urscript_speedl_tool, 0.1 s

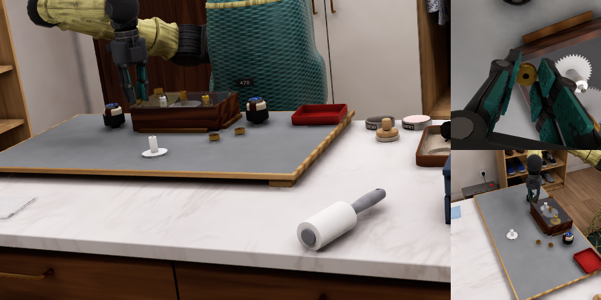R -289 412 1936, 0 100 0, 87 1 49, 22. Camera 540, -4 29 96, 99 13 0

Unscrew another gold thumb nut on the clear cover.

speedl(in_tool([0.000, 0.000, 0.000, 0.00, 0.00, 0.00]), a=5)
rq_move(227)
